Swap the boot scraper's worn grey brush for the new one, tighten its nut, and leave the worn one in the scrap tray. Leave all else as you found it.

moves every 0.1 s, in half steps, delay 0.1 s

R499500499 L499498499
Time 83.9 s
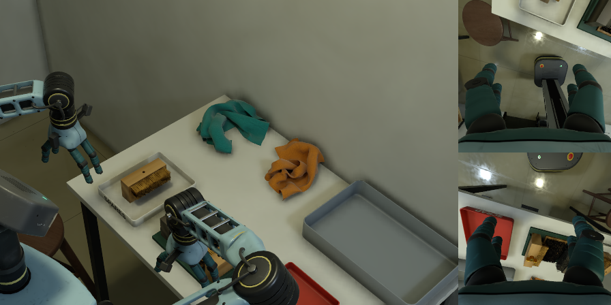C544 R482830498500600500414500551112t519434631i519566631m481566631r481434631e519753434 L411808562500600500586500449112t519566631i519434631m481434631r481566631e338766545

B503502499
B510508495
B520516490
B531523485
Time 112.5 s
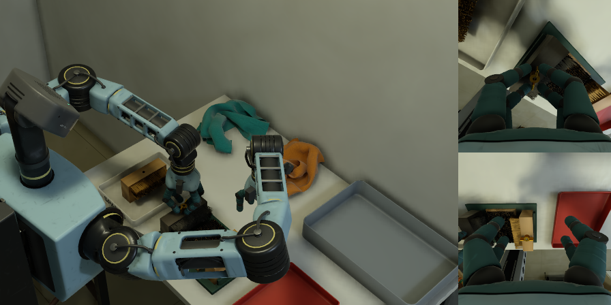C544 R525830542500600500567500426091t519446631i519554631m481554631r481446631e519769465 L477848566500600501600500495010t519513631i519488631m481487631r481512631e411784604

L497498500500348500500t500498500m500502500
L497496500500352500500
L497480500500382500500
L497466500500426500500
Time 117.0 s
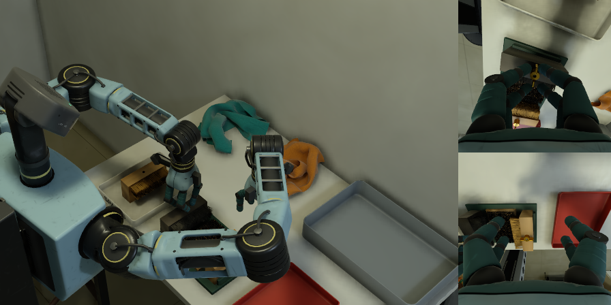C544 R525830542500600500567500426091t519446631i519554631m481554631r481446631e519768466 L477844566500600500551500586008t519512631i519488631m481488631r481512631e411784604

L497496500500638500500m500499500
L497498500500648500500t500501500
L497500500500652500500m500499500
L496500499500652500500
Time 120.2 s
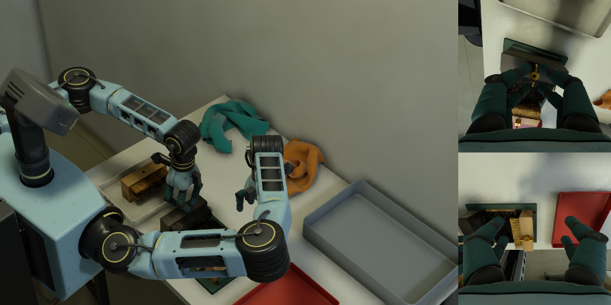C544 R525830542500600500567500426091t519446631i519554631m481554631r481446631e519768466 L477844566500600500552500585008t519512631i519488631m481488631r481512631e411786604

L496496499500638500500t500501500m500499500
L497498500500650500500
L497498500500652500500
L497500500500652500500t500501500
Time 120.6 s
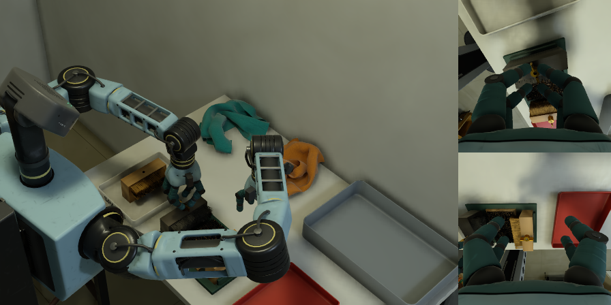C544 R525830542500600500567500426091t519446631i519554631m481554631r481446631e519768466 L477843566499600500595501532008t519512631i519488631m481488631r481512631e411785604

L497500500499652499500
L497500500499652499500
L497498500499652499500
L497498500501652499500
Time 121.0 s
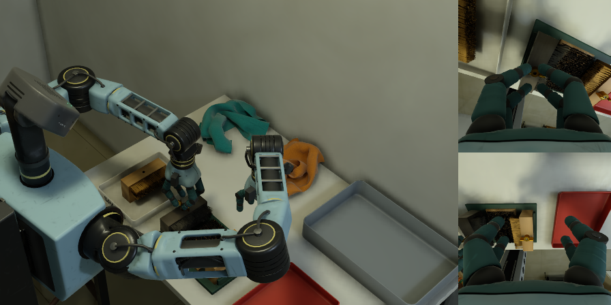C544 R525830542500600500567500426091t519446631i519554631m481554631r481446631e519768466 L477843566499600500584500446009t519513631i519488631m481488631r481512631e411786604

L497498500501652499500
L497500500500652500500
L497500500500652500500
L497510500500634500500
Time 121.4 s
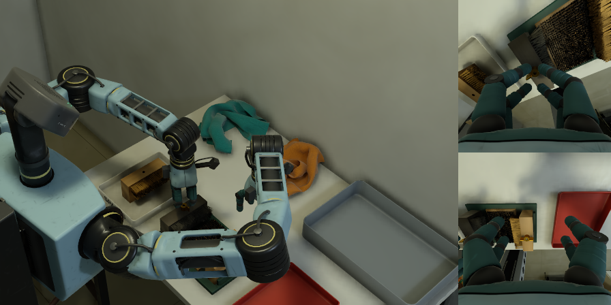C544 R525830542500600500567500426091t519446631i519554631m481554631r481446631e519768466 L477843566500600501510501400009t519513631i519488631m481488631r481512631e411785604

L496526499500600500500
L497532500500536500500
L497522500500456500500
L499510499499394499500
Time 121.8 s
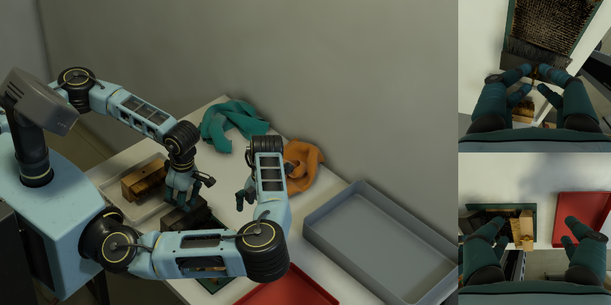C544 R525830542500600500567500426091t519446631i519554631m481554631r481446631e519768466 L477846566500600500450500413009t519513631i519488631m481487631r481512631e411787604

L499502499499362499500
L497500500500352500500t500499500
L497500500500348500500m500501500
L497500500500348500500
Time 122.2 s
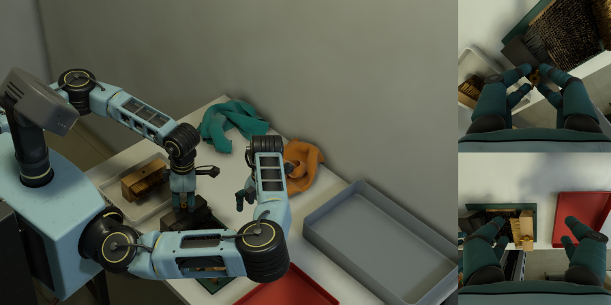C544 R525830542500600500567500426091t519446631i519554631m481554631r481446631e519768466 L477847566500600500517500401010t519513631i519488631m481487631r481512631e411788604

L497500500500348500500
L497500500500348500500m500502500
L497498500500348500500
L497498500500348500500t500498499
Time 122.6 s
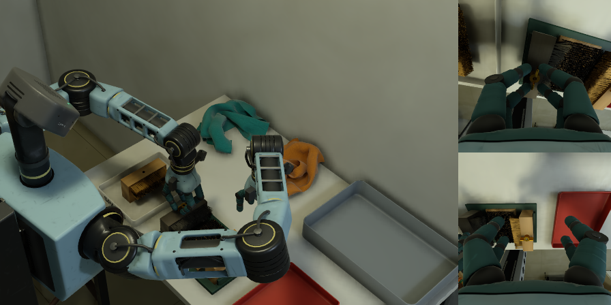C544 R525830542500600500567500426091t519446631i519554631m481554631r481446631e519768466 L477848566500600500588500452010t519513631i519488631m481487631r481512631e411788604

L497498500500348500500
L497500500501346501500m500502499
L497500500501346501500
L497500500500374500500t500498500
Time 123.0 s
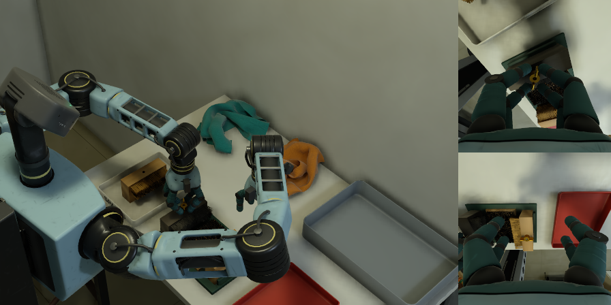C544 R525830542500600500567500426091t519446631i519554631m481554631r481446631e519768466 L477847566500600500592500539009t519513631i519488631m481487632r481512631e411789604

L497498500500422500500
hold
hold
hold
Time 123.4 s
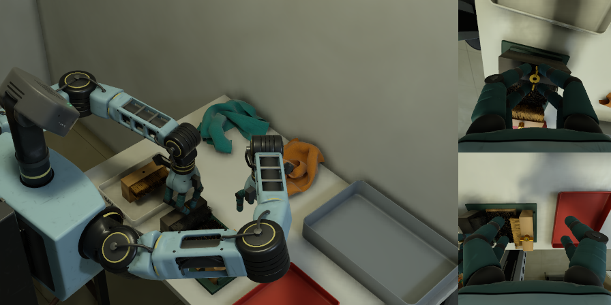C544 R525830542500600500567500426091t519446631i519554631m481554631r481446631e519768466 L477847566499600500557500582009t519512631i519488631m481488631r481512631e411789604

hold
L496482499500484500500
L496466499500480500500
L497466500501522499500
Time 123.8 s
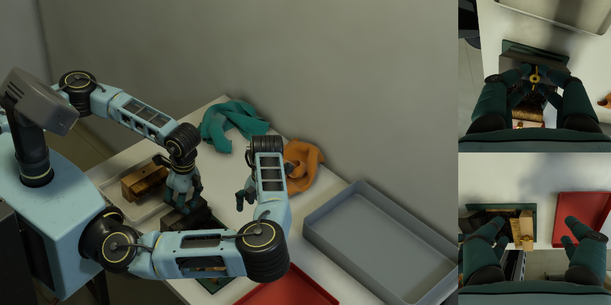C544 R525830542500600500567500426091t519446631i519554631m481554631r481446631e519768466 L477847566499600500555501583009t519512631i519488631m481488631r481512631e411789604

L497480500500582500500
L497494500500628500500t500501500m500499500
L497498500500646500500
L497500500500650500500
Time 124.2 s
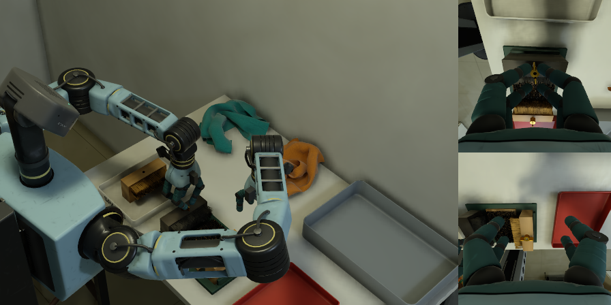C544 R525830542500600500567500426091t519446631i519554631m481554631r481446631e519768465 L477843566499600500579500561008t519511631i519488631m481488631r481512631e411787604

L497498500500652500500
L497498500500652500500
L497498500499652499500
L497500500499652499500
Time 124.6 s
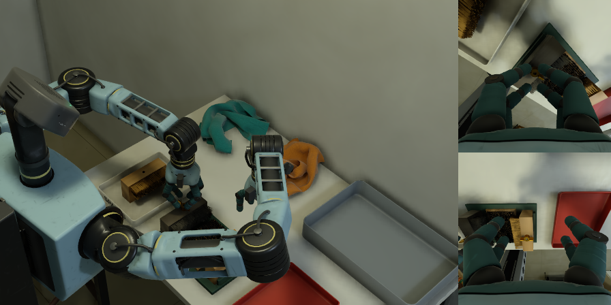C544 R525830542500600500567500426091t519446631i519554631m481554631r481446631e519768466 L477843566499600500597501476009t519513631i519488631m481487631r481512631e411787604

L497500500500652500500
L497500500501652499500
L499498499500652500500
L497498500499652499500
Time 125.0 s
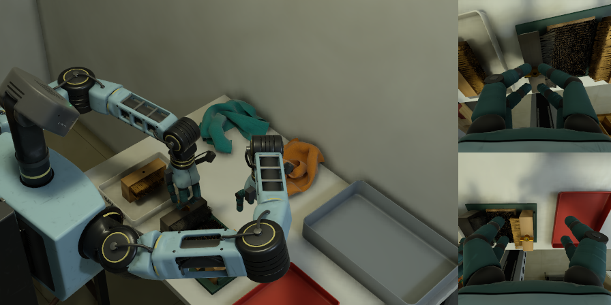C544 R525830542500600500567500426091t519446631i519554631m481554631r481446631e519768466 L477843566500600501542501409009t519513631i519488631m481487631r481512631e411786604

L497502500500646500500
L497518500500618500500
L497532500500582500500
L496528499500544500500
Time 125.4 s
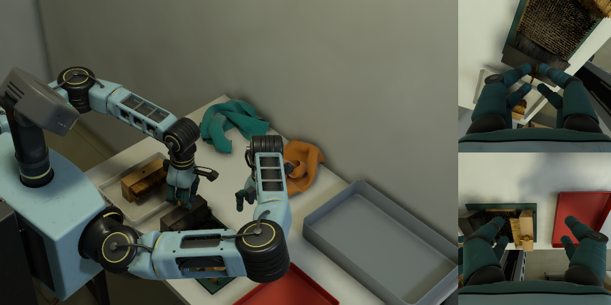C544 R525830542500600500567500426091t519446631i519554631m481554631r481446631e519768466 L477844566500600500460500408009t519513631i519488631m481487631r481512631e411787604

L496518499500520500500
hold
hold
hold
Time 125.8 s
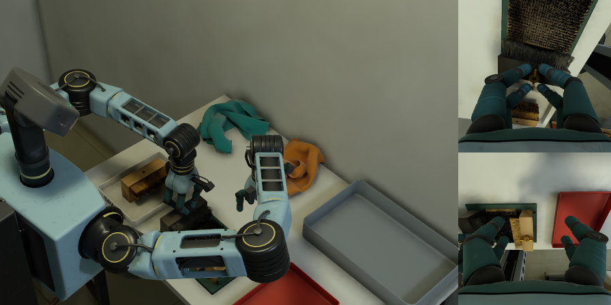C544 R525830542500600500567500426091t519446631i519554631m481554631r481446631e519768466 L477848566500600500443500418009t519513631i519488631m481487631r481512631e411788604

Lt500495500i500504500m500505500r500496500
hold
L499498501t500495500i500504500m500502500r500496500
Lt500500499i500505500m500499499r500496500
Lr500496500
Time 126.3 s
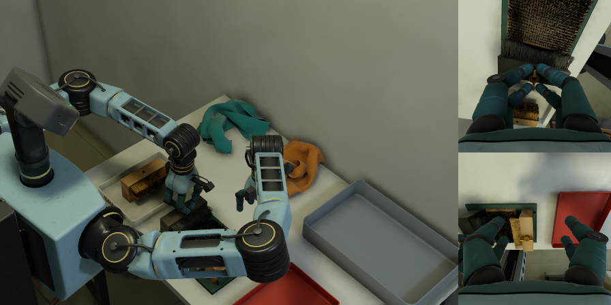C544 R525830542500600500567500426091t519446631i519554631m481554631r481446631e519768466 L477848566500600500443500418002t519509632i519491631m481489631r481509631e411788604

Lt500497499i500501499m500502499r500499499
Lt500489496i500512494m500515495r500488494
Lt500481491i500523486m500526487r500477486
L497498500499492499500t500477487i500530480m500531481r500470480
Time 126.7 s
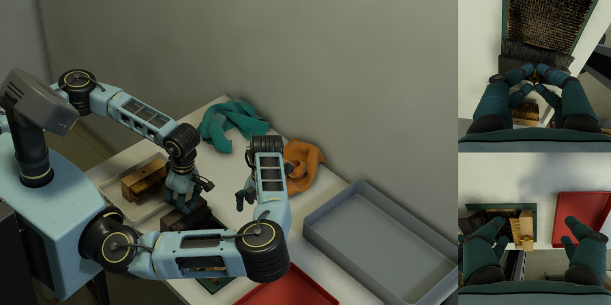C544 R525830542500600500567500426091t519446631i519554631m481554631r481446631e519768466 L477848566500600500443500418000t519509631i519492631m481490630r481507631e411788604

L497498500499450499500t500479488
L497498500500404500500m500528482
L497498500500368500500
L497496500500354500500
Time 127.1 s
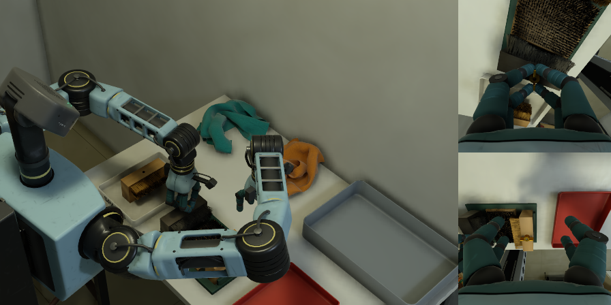C544 R525830542500600500567500426091t519446631i519554631m481554631r481446631e519768466 L477848566500600500464500407000t519507630i519493630m481492630r481506630e411789604

L497496500501350499500
L497498500501350499500
L497498500501350499500
L497496500500350500500
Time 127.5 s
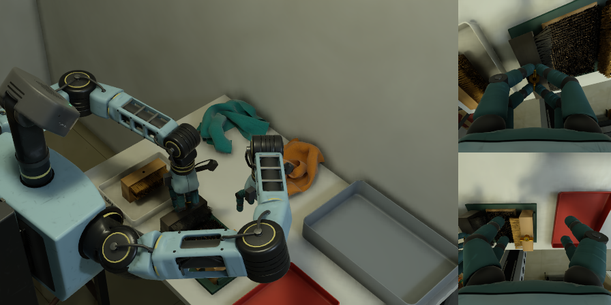C544 R525830542500600500567500426091t519446631i519554631m481554631r481446631e519768466 L477848566500600500548500412000t519507630i519493630m481492630r481506630e411789604

L497496500500350500500
L497496500500350500500
L497496500500350500500
L497496500500350500500
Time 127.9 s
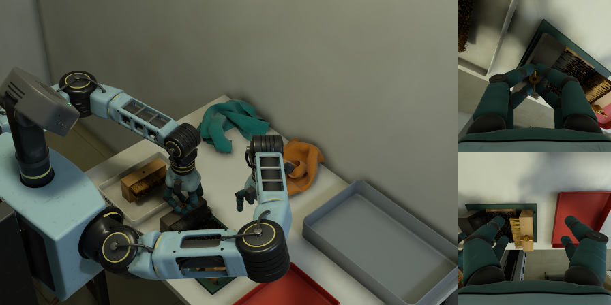C544 R525830542500600500567500426091t519446631i519554631m481554631r481446631e519768466 L477848566500600500598500482000t519507630i519493630m481492630r481506630e411789604

L497496500500348500500
L497496500500354500500
L496494499500380500500
L496490499500412500500
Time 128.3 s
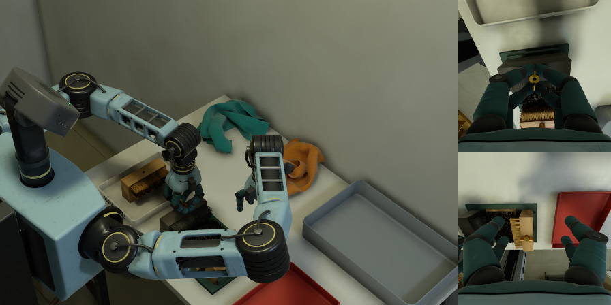C544 R525830542500600500567500426091t519446631i519554631m481554631r481446631e519768466 L477848566500600500576501564000t519507630i519493630m481492630r481506630e411790604

L497492500501448501500
L497496500
L497498500500492500500t500480489i500529480m500529481
hold
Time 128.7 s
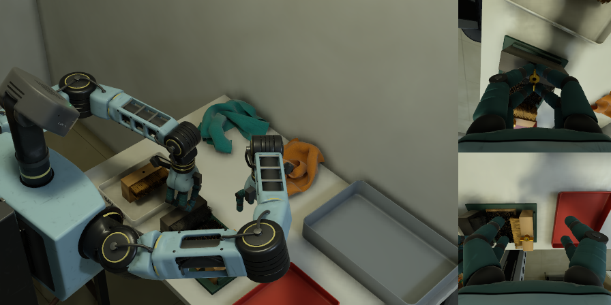C544 R525830542500600500567500426091t519446631i519554631m481554631r481446631e519768466 L477846566499600500545500589000t519507630i519493630m481492630r481506630e411790604

hold
L497494500
L497490500
L497484500
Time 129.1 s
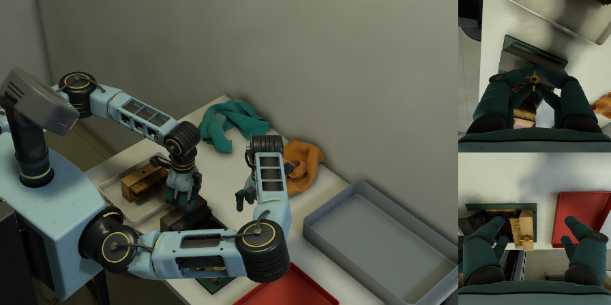C544 R525830542500600500567500426091t519446631i519554631m481554631r481446631e519768466 L477846566499600500545501590000t519507630i519493630m481492630r481506630e411790604

R494498500 L496476501
R477502509 L494456514
R455504520 L492438531500498500500
R428508535 L485446566500492500500
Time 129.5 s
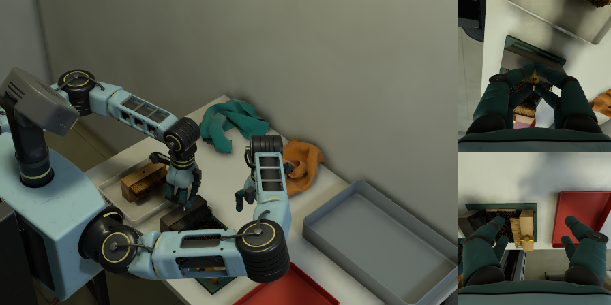C544 R524830542500600500567500426091t519446631i519554631m481554631r481446631e519768466 L477842567499600500545501589000t519507630i519493630m481492630r481506630e410788605

R407510545501500499500 L477466599500482500500
R391514552 L473486623500474500500
R385516552e493478578 L472496630500466500500
R385516552 L472500630501460501500
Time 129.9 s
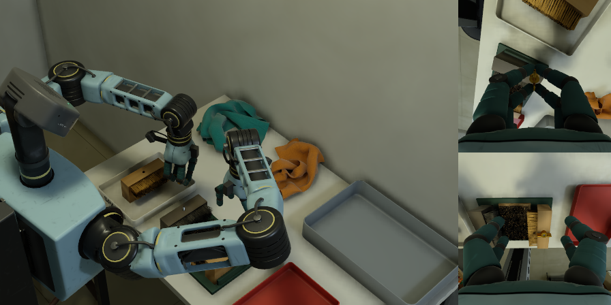C544 R510832549501600500567500426091t519446631i519554631m481554631r481446631e519766474 L475835581500600499537501593000t519507630i519493630m481492630r481506630e404785610

R385516552 L472500630503458500500
R390522551 L472500630503454500500
R397530547 L470500632501454499500
R418538537 L470500632500452500500
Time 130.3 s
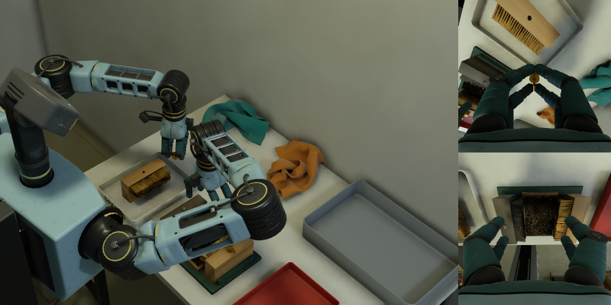C544 R491836558501600500567499426091t519446631i519554631m481554631r481446631e517763488 L470836604499600500514500599000t519507630i519493630m481492630r481506630e395785616

R442542527 L472500630500452500500t500481490m500529480r500471480
R469538514 L473500629501452501500
R484528504 L475500624503454500500
R494514500 L476500609503456500500
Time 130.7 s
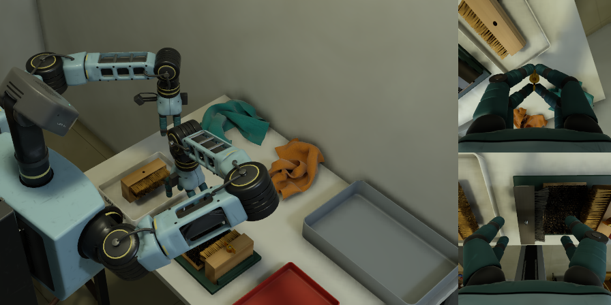C544 R480842563501600500567499426091t519446631i519554631m481554631r481446631e515764499 L465836627499600498485501599000t519507630i519493630m481492630r481506630e390785618

L480500591503458500500
L486500562503460500500
L492498537503462500500
L496498516503474500500
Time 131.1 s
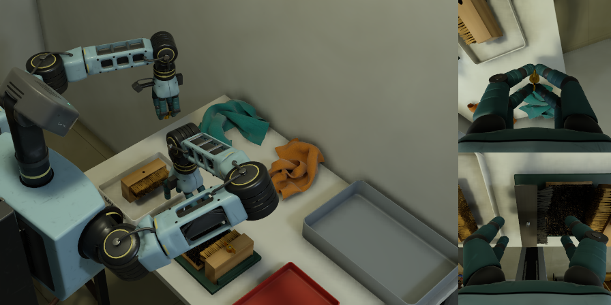C544 R479844564500600500567500426091t519446631i519554631m481554631r481446631e515765500 L462836644499600499461501592000t519507630i519493630m481492630r481506630e390785618

hold
hold
hold
hold
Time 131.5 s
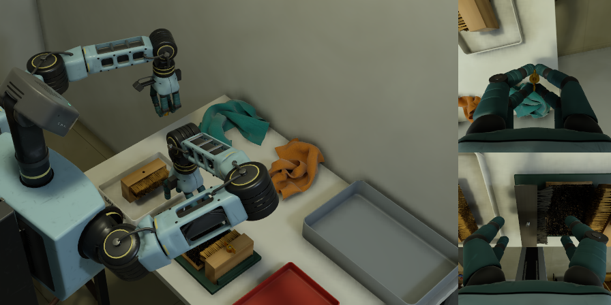C544 R479844564500600500567500426091t519446631i519554631m481554631r481446631e515765500 L462836646499600500450500587000t519507630i519493630m481492630r481506630e390785617

hold
R500500497
L499500496
R500500497
hold
L500498497
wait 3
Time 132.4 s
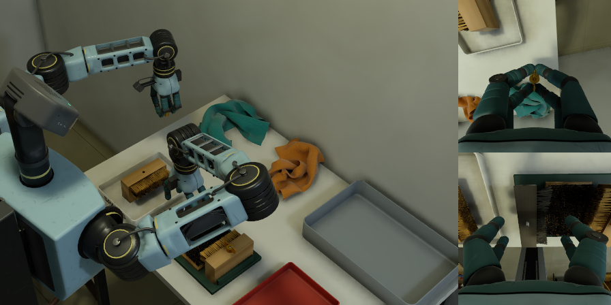C544 R480844564500600500567500426091t519446631i519554631m481554631r481446631e515765500 L462836646499600500450500587000t519507630i519493630m481492630r481506630e391785617

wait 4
R500516497t500505500i500495500m500495500r500505500e497502508
R500534500
R500550500t500505500i500495500m500495500r500505500
R500552500500500500500t500505500i500495500m500495500r500505500
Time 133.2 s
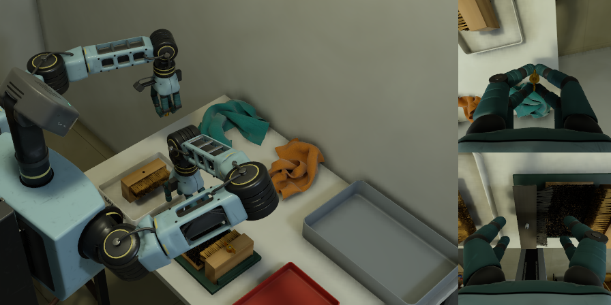C544 R480847564500600500567500426085t519450631i519551631m481551631r481449631e515765501 L462836645499600500450500587000t519507630i519493630m481492630r481506630e391785617

R500544497t500505500i500495500m500495500r500505500
R500532497t500505500i500495500m500495500r500505500
R497518497500500500500t500505500i500495500m500495500r500505500
R499508499t500505500i500495500m500495500r500505500 Lt500482491m500530480
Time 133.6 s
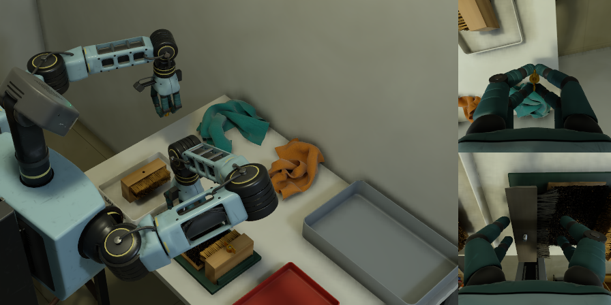C544 R480855564500600500567500426074t519455631i519546631m481546631r481454631e515769503 L462836646499600500450500587000t519507630i519493630m481492630r481506630e391785617

Rt500505500i500495500m500495500r500505500
Rt500505500i500495500m500495500r500505500
Rt500505500i500495500m500495500r500505500
Rt500499500i500495500m500495500r500505500
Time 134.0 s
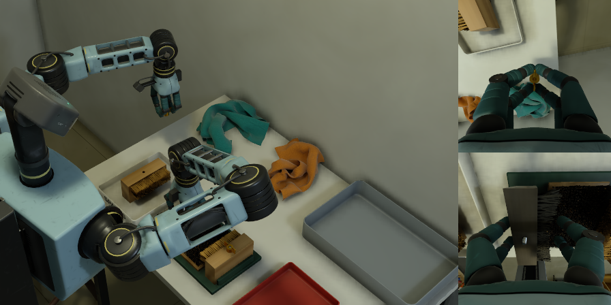C544 R480856564500600500567500426063t519461631i519541631m481541631r481459631e515769503 L462836646499600500450500587000t519507631i519493630m481493630r481506630e391785617

Rt500499500i500499500m500499500r500505500
Rt500506500i500492500m500492500r500508500
Rt500516498i500478497m500478497r500522497
R499494499t500524495i500465491m500465491r500534491
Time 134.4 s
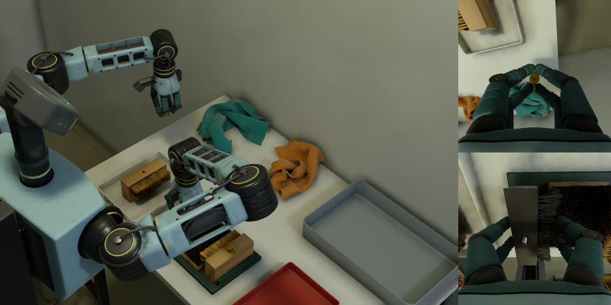C544 R480856564500600500567500426061t519461631i519539631m481539631r481462631e515769503 L462836646499600500450500587000t519507631i519493630m481493630r481506630e391785617

R499476499t500524494i500463489m500463489r500537489
R499450499r500536489
R499426499
R499414499
